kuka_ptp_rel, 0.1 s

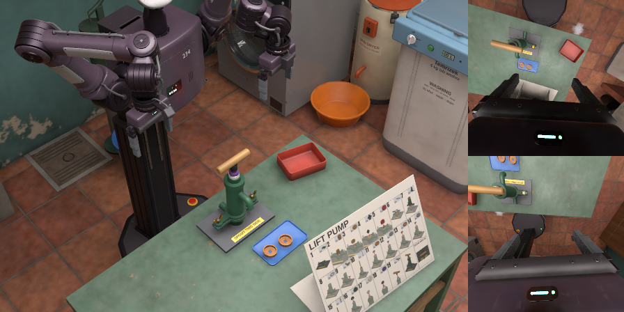R joints 13 147 19 118 -84 64 126, 327 -302 468, 0 0 -100, 0 -100 0, 110. L joints 158 0 -135 78 -76 74 147, 471 55 495, 0 0 -100, 0 100 0, 110. Torso joints 752. Base. Camera 1235 -1027 1547, -46 53 -71, 78 63 -3

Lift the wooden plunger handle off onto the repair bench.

R: PTP_REL {A1 0.19, A2 -0.03, A3 0.00, A4 0.12, A5 -0.08, A6 0.05, A7 -0.01}
L: PTP_REL {A1 0.11, A2 0.13, A3 0.14, A4 0.17, A5 -0.06, A6 -0.08, A7 0.07}
SET_base({forward 2.8, left 2.9, turn_left -0.94})
